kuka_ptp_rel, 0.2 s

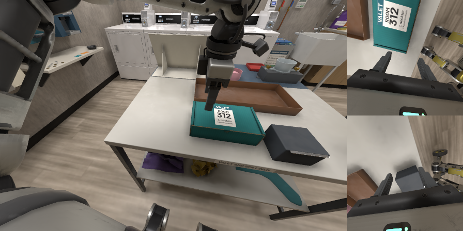R joints 124 61 -120 83 -74 92 109, 467 -405 160, 0 0 -100, -100 2 0, 70. L joints 126 14 -110 92 -59 80 -12, 424 19 196, 7 1 -100, -99 -14 -7, 70. Torso joints 319. Base. Camera 118 26 396, 69 23 -69, 32 -95 0

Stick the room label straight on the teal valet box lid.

END
